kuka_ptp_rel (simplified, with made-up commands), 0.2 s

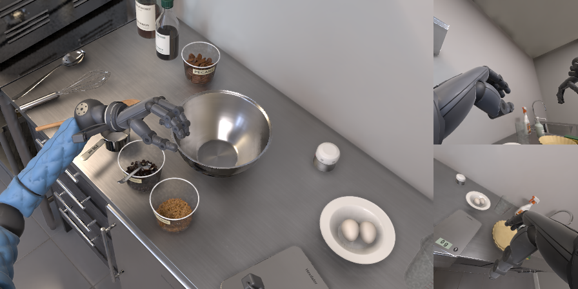R joints 121 13 -83 91 -101 94 -103, 519 6 1207, 0 0 -100, 100 0 0, 96, tips 17 -13 122, 29 106 123, 6 107 125, -18 107 121. L joints 14 55 27 91 145 -58 -38, 482 448 1209, 43 -88 -22, -49 -2 -87, 21, tips 17 -28 123, 25 -66 124, 6 -66 125, -13 -40 67. Torso joints 347. Camera 219 -103 1967, 34 52 -78, 88 -46 8

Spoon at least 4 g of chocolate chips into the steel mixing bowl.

L: PTP_REL {A1 -4.19, A2 -2.36, A3 4.31, A4 0.17, A5 -0.14, A6 0.35, A7 0.65}
L: GRIP(21.5)
